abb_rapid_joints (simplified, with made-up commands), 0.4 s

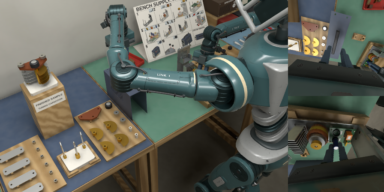R joints 78 27 -90 111 -92 70 -28, 352 12 80, -13 34 -93, -94 -34 0, 16. L joints 100 54 -85 86 95 -103 32, 501 330 242, 0 0 -100, 0 -100 0, 30. Torso joints 443. Base. Camera -459 839 1001, 63 -40 -67, -57 -82 -4
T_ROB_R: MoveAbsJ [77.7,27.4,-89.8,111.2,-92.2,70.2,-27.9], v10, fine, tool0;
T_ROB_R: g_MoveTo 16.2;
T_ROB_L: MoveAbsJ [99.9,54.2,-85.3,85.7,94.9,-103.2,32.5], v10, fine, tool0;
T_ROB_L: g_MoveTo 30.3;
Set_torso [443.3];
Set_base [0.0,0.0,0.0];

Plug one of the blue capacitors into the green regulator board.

T_ROB_R: MoveAbsJ [77.7,27.2,-90.0,111.1,-92.6,70.2,-27.7], v10, fine, tool0;
T_ROB_R: g_MoveTo 0.0;
T_ROB_L: MoveAbsJ [99.9,54.1,-85.3,85.5,94.9,-103.2,32.4], v10, fine, tool0;
